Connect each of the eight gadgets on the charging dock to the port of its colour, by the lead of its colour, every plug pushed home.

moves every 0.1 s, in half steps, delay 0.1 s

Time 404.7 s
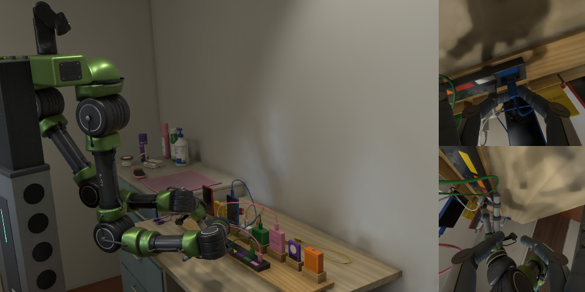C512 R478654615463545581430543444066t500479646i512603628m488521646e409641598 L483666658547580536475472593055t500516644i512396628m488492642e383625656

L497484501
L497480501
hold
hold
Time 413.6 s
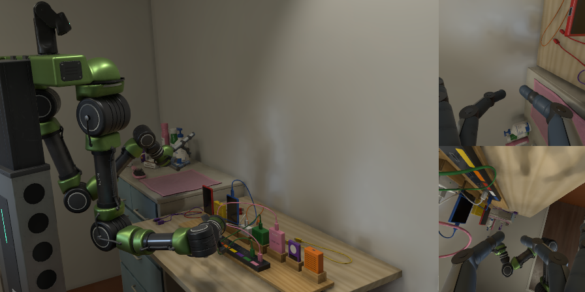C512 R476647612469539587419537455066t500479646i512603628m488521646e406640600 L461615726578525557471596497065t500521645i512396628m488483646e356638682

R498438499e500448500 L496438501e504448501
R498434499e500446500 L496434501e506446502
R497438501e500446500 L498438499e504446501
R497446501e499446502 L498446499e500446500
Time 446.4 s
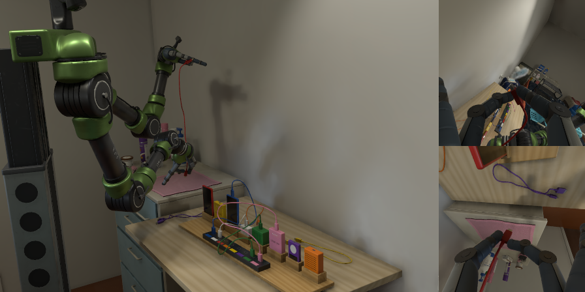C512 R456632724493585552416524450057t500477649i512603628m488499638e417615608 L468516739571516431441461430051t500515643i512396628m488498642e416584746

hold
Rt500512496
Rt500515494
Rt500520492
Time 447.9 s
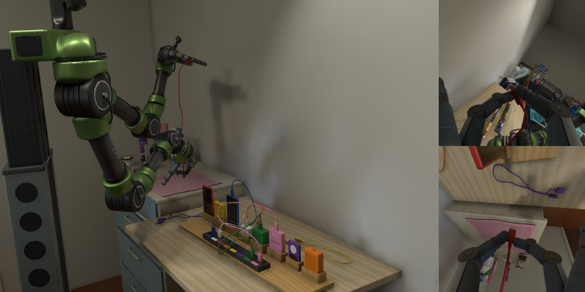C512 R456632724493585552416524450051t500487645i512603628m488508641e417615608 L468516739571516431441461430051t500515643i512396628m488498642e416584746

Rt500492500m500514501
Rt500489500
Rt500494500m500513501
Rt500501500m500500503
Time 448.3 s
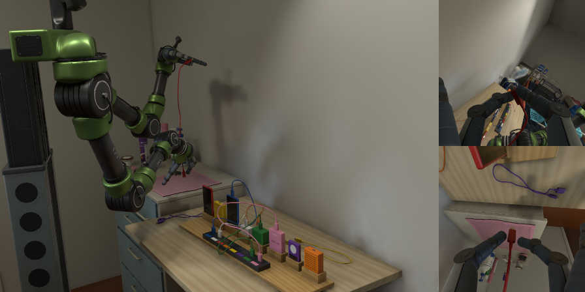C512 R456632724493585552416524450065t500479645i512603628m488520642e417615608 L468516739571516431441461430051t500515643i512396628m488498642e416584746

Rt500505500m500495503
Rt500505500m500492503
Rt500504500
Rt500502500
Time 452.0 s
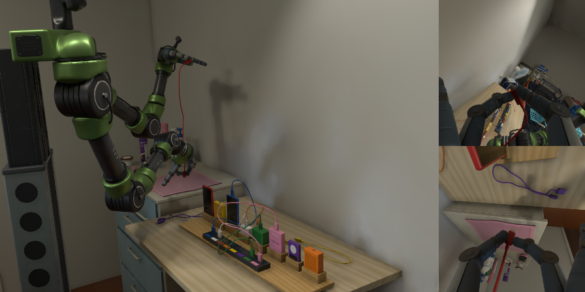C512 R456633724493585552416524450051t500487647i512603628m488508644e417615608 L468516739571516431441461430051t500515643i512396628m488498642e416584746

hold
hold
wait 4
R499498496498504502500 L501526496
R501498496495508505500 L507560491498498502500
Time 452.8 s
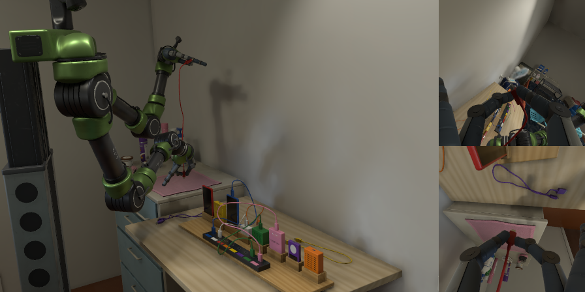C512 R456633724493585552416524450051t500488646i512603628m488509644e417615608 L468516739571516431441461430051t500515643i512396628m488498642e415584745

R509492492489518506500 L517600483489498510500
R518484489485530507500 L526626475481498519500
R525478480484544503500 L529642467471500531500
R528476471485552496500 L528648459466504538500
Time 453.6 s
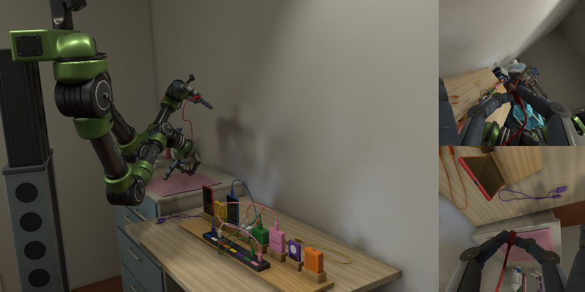C512 R463628716515591538402520491050t500488646i512603628m488509644e416611615 L476559729564518426461425447051t500515643i512396628m488498642e406610718

R524498447494564487500 L515650459471496556500
R528498451498560490500 L515650457476494551500
R534500458501552494500 L513650455480494548500
R537500465502546498500 L508648452485492543500
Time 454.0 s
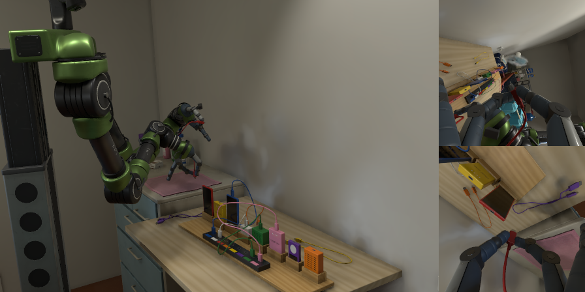C512 R468628707534590527407527526050t500488646i512603628m488509644e415610618 L479585722559524423489408462051t500515643i512396628m488498642e398618704

R538502473502536502500 L504636449488494537500
R537504480503530504500 L498620452493496530500
R530508485505520503500 L495592458495498521500
R521510490502514502500 L495564468496500515500
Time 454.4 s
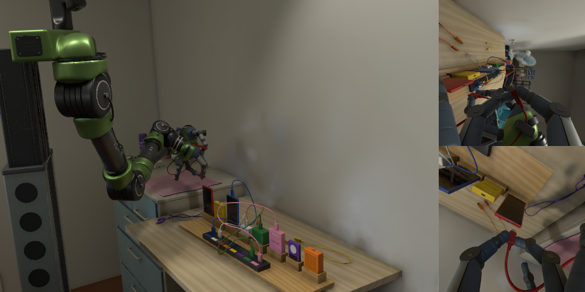C512 R475629703538590521415525546050t500488646i512603628m488509644e417608620 L479609714556531423510405469051t500515643i512396628m488498642e392621695

R511510494 L495534481
hold
hold
hold
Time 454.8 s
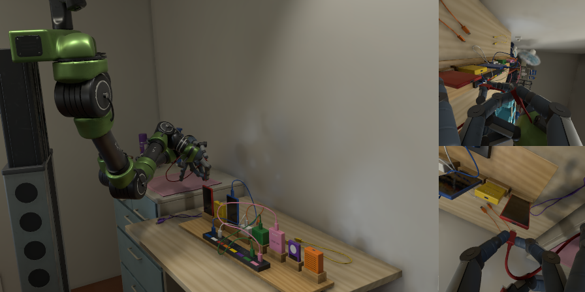C512 R477630702539590520417525550050t500488646i512603628m488509644e418608620 L479615711554532422514405471051t500515643i512396628m488498642e391621693

hold
hold
L500498498
hold
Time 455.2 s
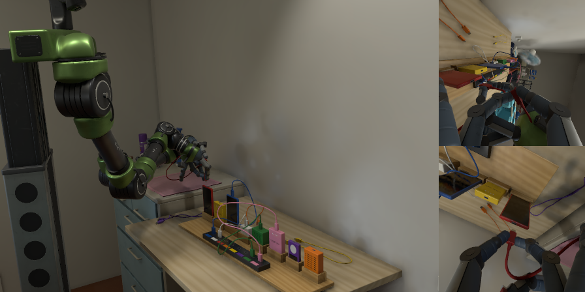C512 R477630702539590520417525550050t500488646i512603628m488509644e418608620 L479615711554532422514405471051t500515643i512396628m488498642e391621693

hold
L500498498
R499498496
hold
hold
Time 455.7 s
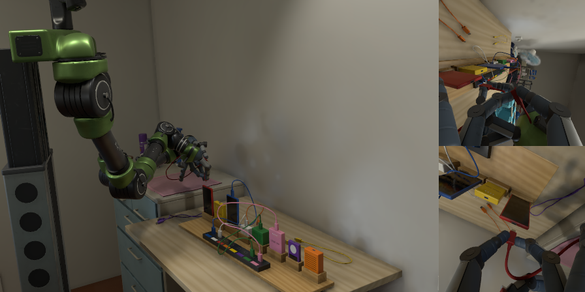C512 R477630702539590520417525550050t500488646i512603628m488509644e418608620 L479615711554532422514405471051t500515643i512396628m488498642e391621693

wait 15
R500500498
R502508500502502500500
R504516501502502498500
R504522501502502498500
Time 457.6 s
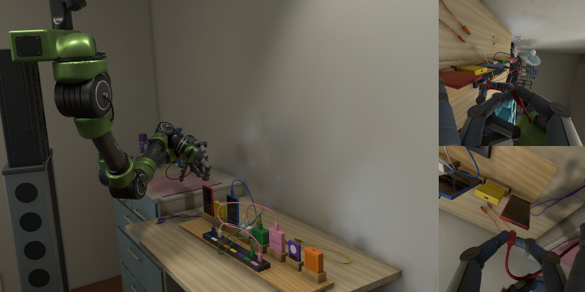C512 R477631702539590520417525551050t500488646i512603628m488509644e418608620 L479615711554532422514405471051t500515643i512396628m488498642e391621693

R502522500
R500518498
R499512496
R499508496500492500500
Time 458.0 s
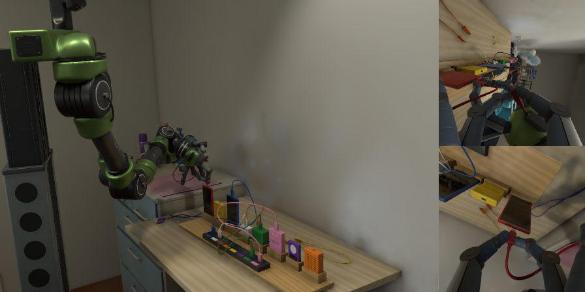C512 R478635703540590520418525551050t500488646i512603628m488509644e418609620 L479615711554532422514405471051t500515643i512396628m488498642e391621693

R500506498500488500500
R498506498500502500500
R498508498500518500500
R498510498500516500500
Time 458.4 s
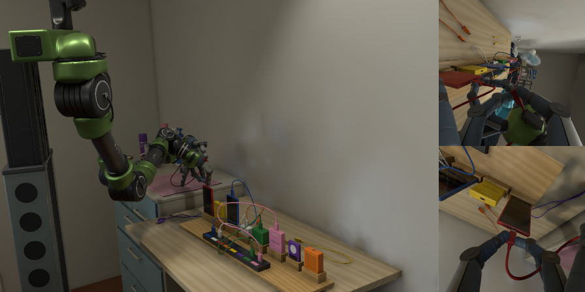C512 R478636703539590521417525550050t500488646i512603628m488509644e418609619 L479615711554532422514405470051t500515643i512396628m488498642e391621693

R500510498500502500500
R499510496500492500500
R499508496t500499500
Rt500498499
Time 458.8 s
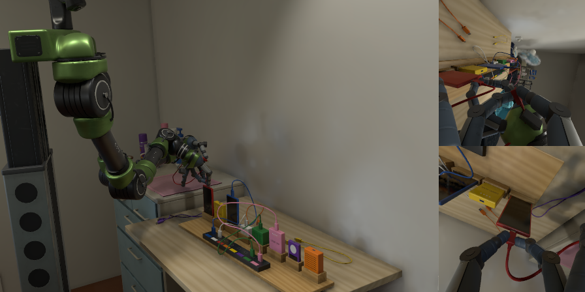C512 R478636703541589520418525552051t500488646i512603628m488509644e418609619 L479615711554532422514405471051t500515643i512396628m488498642e391621693

Rt500499498
Rt500508496
Rt500517493
Rt500525491
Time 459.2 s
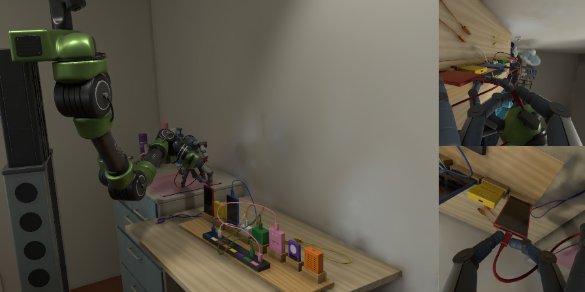C512 R478637703540589521418525551057t500478647i512603628m488501641e418609619 L479615711554532422514405471051t500515643i512396628m488498642e391621693

hold
hold
R499502496t500505500
R499498496t500508500
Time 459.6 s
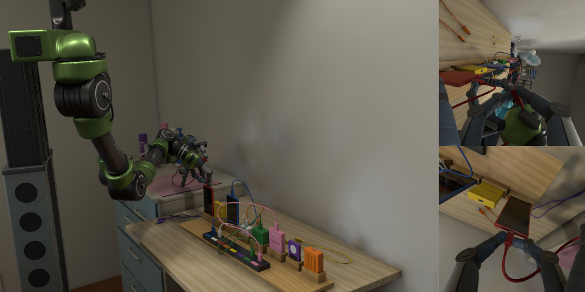C512 R478637703540589521418525551053t500484646i512603628m488506643e418609619 L479615711554532422514405471051t500515643i512396628m488498642e391621693

R499492496t500511499
R500488498t500518496
R500486498t500524491
R498488502t500528487
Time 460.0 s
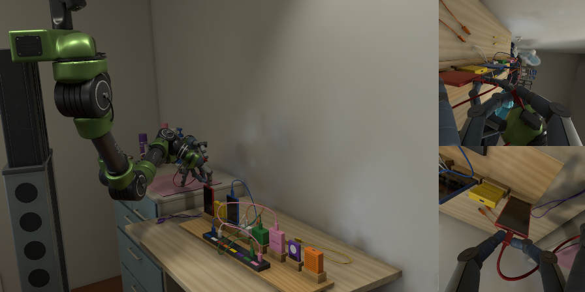C512 R478636703540589520418525551054t500482649i512603628m488504642e418609619 L479615711554532422514405471051t500515643i512396628m488498642e391621693

R499490504
R499496504
R498502500
R498506498500494500500
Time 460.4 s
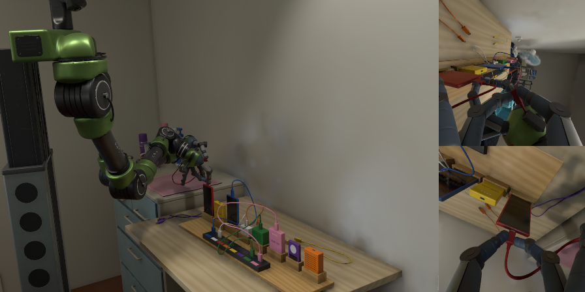C512 R478635704540589520418525551051t500487647i512603628m488508644e418608620 L479615711554532422514405471051t500515643i512396628m488498642e391621693

R499506496500490500500
R498504498500502500500
R498506498500518500500t500500498
R496508501500514500500t500500497
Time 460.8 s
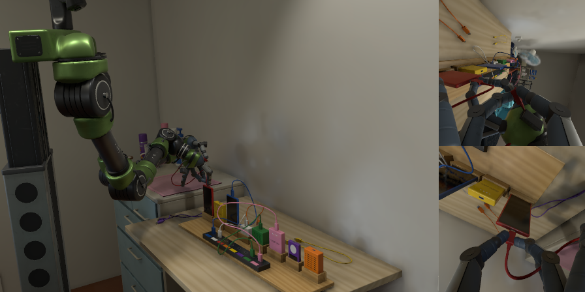C512 R478636703540589521417525550051t500487647i512603628m488508644e418608620 L479615711554532422514405471051t500515643i512396628m488498642e391621693

R498508498500500500500t500502496
Rt500511493
Rt500520492
Rt500527490
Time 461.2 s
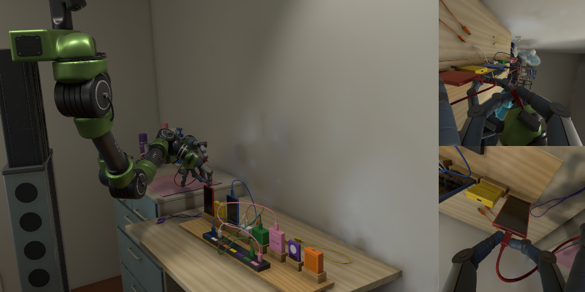C512 R478637704540589520418525552056t500479645i512603628m488501641e418608620 L479615711554532422514405471051t500515643i512396628m488498642e391621693

hold
hold
hold
Rm500478487
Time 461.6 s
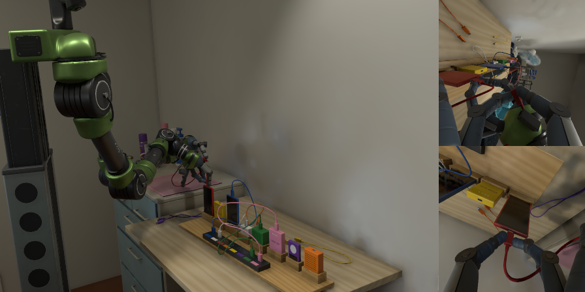C512 R478637704540589520418525552052t500485645i512603628m488505642e418608620 L479615711554532422514405471051t500515643i512396628m488498642e391621693

hold
R500504498
R500508498498496502500
R500512498498494502500
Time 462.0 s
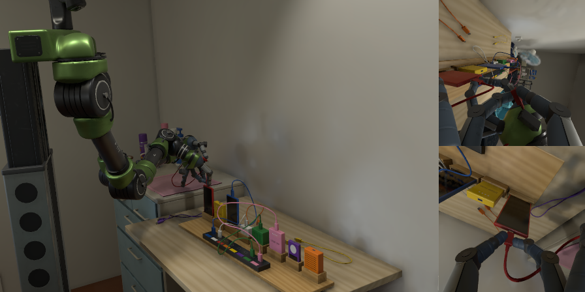C512 R478637704540589520418525551052t500485645i512603628m488505642e418608620 L479615711554532422514405471051t500515643i512396628m488498642e391621693

R498514498500500502500
R496516499500508500500
R498516498500504500500
R500518498498496500500
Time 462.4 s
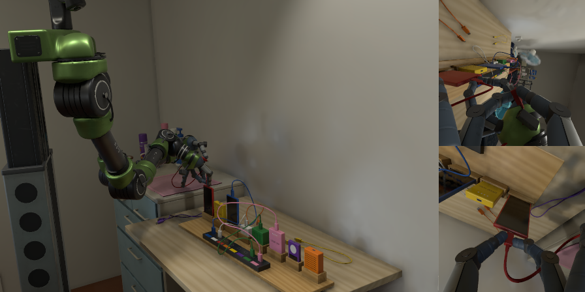C512 R478638704541589520419526553052t500485645i512603628m488505642e418608620 L479615711554532422514405470051t500515643i512396628m488498642e391621693

R500514498498494502500
R497514496498498502500
R497514496
hold
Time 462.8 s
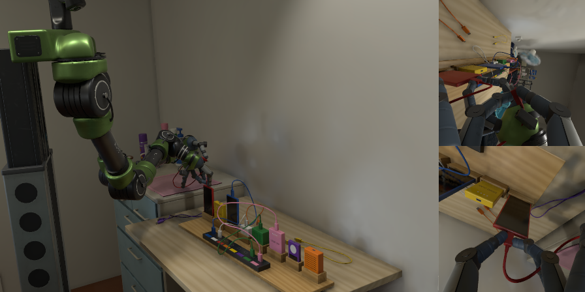C512 R478638704541589521418525551052t500485645i512603628m488505642e418609620 L479615711554532422514405470051t500515643i512396628m488498642e391621693

R500506498
R500498498
R498496498
hold
R497498496
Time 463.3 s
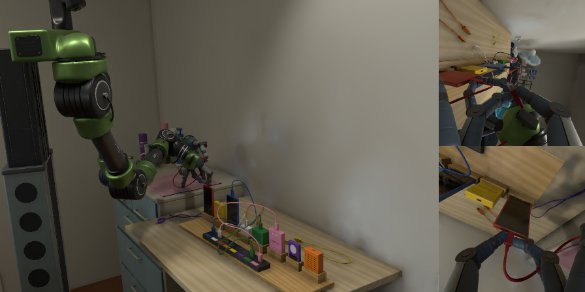C512 R478637704540589520418525551052t500485645i512603628m488506642e418608620 L479615711554532422514405471051t500515643i512396628m488498642e391621693

hold
hold
hold
hold
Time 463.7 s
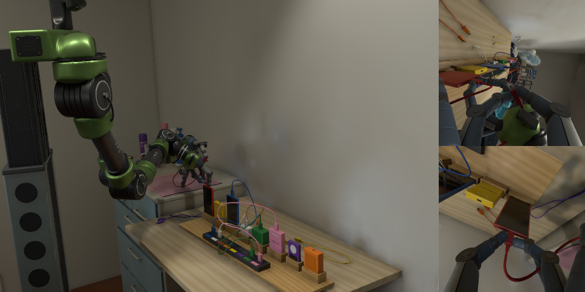C512 R478637704540590520418525551052t500485645i512603628m488506642e418609620 L479615711554532422514405471051t500515643i512396628m488498642e391621693

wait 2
Rt500495500m500506501
Rt500488500m500514502
Rt500485499m500513501
Rt500490499m500515501
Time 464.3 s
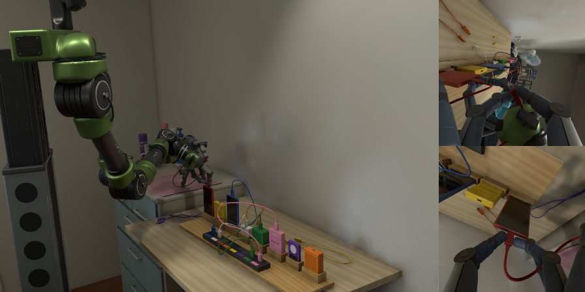C512 R478637704540590520418525551063t500478645i512603628m488513643e418609620 L479615711554532422514405471051t500515643i512396628m488498642e391621693

Rt500501500m500509502
Rt500506501m500504503
Rt500507501m500499502
Rm500498503
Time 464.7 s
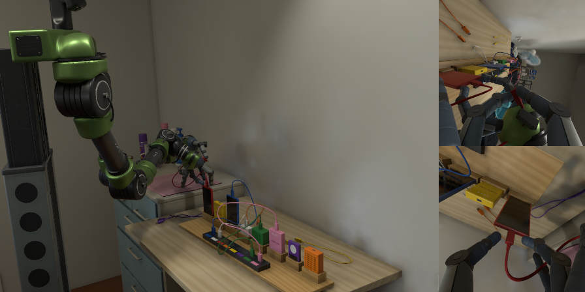C512 R478637704540589520418525551069t500476645i512603628m488522645e418609620 L479615711554532422514405471051t500515643i512396628m488498642e391621693

Rm500497503
hold
hold
Rm500502500
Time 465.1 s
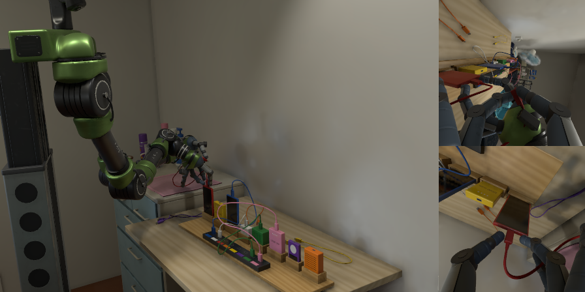C512 R478637704540589521418525551064t500479645i512603628m488518648e418608620 L479615711554532422514405471051t500515643i512396628m488498642e391621693

Rm500506498
Rm500509497
Rm500510497
Rm500510498
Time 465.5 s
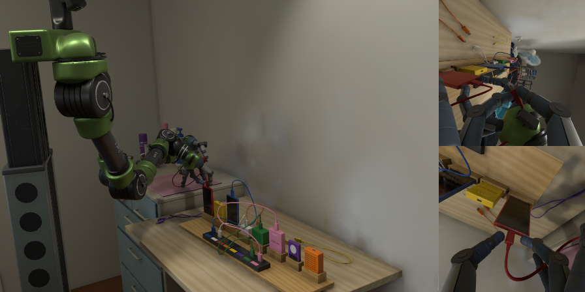C512 R478637704540590520418525551066t500479645i512603628m488522645e418609620 L479615711554532422514405471051t500515643i512396628m488498642e391621693

Rm500507501
Rm500501504
Rm500490503
Rm500490503
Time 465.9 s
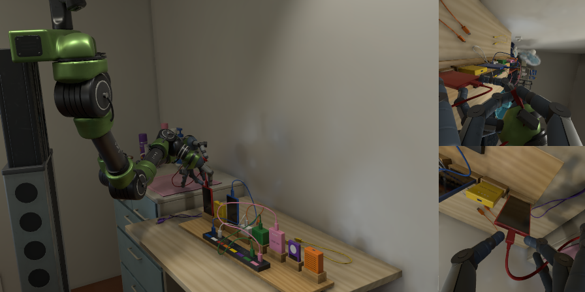C512 R478637704540589520418525551068t500479645i512603628m488526645e418609620 L479615711554532422514405471051t500515643i512396628m488498642e391621693

Rm500489503
Rm500491502
Rm500496501
Rm500504499
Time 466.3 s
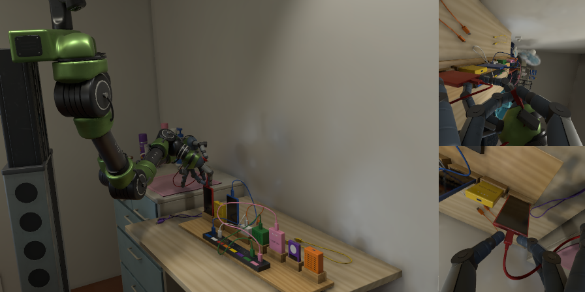C512 R478637704540589520418525551062t500479645i512603628m488513648e418609620 L479615711554532422514405471051t500515643i512396628m488498642e391621693

Rm500511498
Rm500511498
Rm500510497
Rm500512498
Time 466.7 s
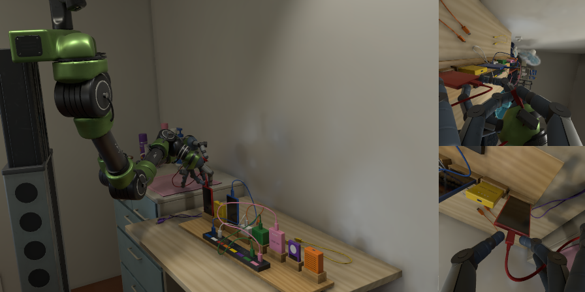C512 R478637704540590520418525551065t500479645i512603628m488520645e418609620 L479615711554532422514405471051t500515643i512396628m488498642e391621693

Rm500511499
Rm500504502
Rm500495504
Rm500490503
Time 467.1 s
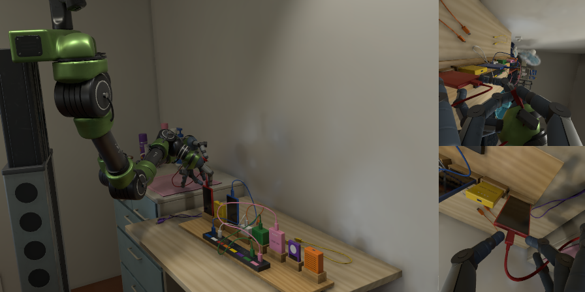C512 R478637704540590520418525551069t500479645i512603628m488528646e418609620 L479615711554532422514405471051t500515643i512396628m488498642e391621693

Rm500490503
Rm500488501
Rm500489500
Rm500492498
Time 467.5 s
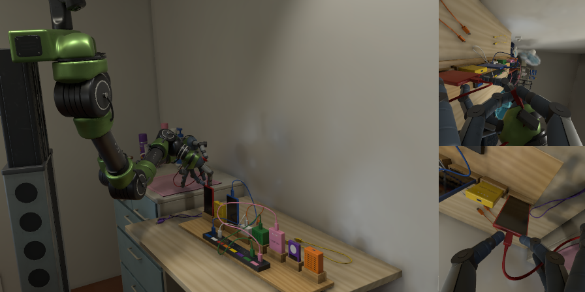C512 R478637704540590520418525551063t500479645i512603628m488515648e418609620 L479615711554532422514405471051t500515643i512396628m488498642e391621693

Rm500500497
Rm500511498
Rm500510499
Rm500507501
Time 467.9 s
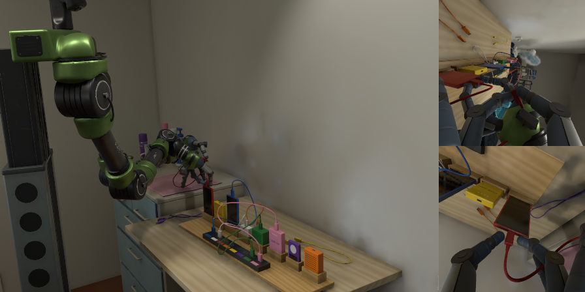C512 R478638704540590520418525551065t500479645i512603628m488519645e418609620 L479615711554532422514405471051t500515643i512396628m488498642e391621693

R498498498m500503502
Rm500503503
Rm500504503
Rm500505503
Rm500507503
Rm500508502
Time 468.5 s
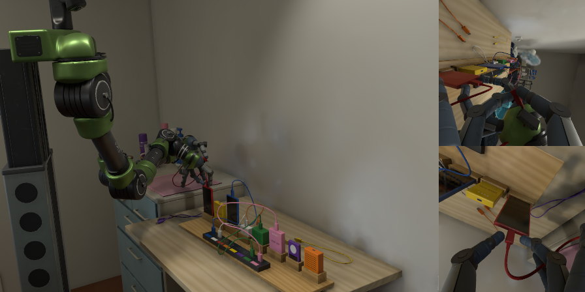C512 R478637704540589520418525551065t500479645i512603628m488520647e418608620 L479615711554532422514405471051t500515643i512396628m488498642e391621693

Rm500509501
Rm500510500
Rm500510499
Rm500508499
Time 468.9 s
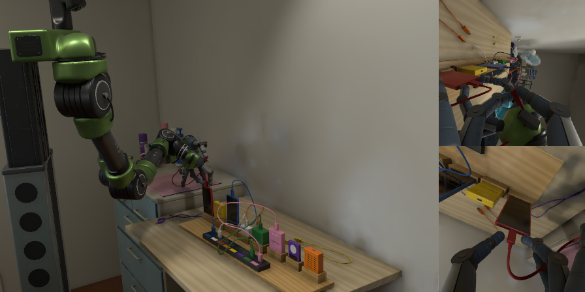C512 R478637704540589520418525551067t500479645i512603628m488523646e418608620 L479615711554532422514405471051t500515643i512396628m488498642e391621693

Rm500505500
Rm500502502
Rm500498503
Rm500493503
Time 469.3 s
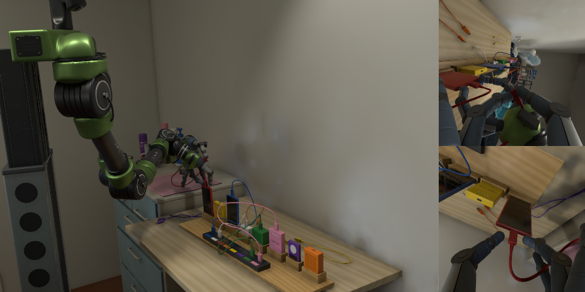C512 R478637704540589520418525551067t500479645i512603628m488523646e418608620 L479615711554532422514405471051t500515643i512396628m488498642e391621693

Rm500492503
hold
Rm500500501
Rm500506499
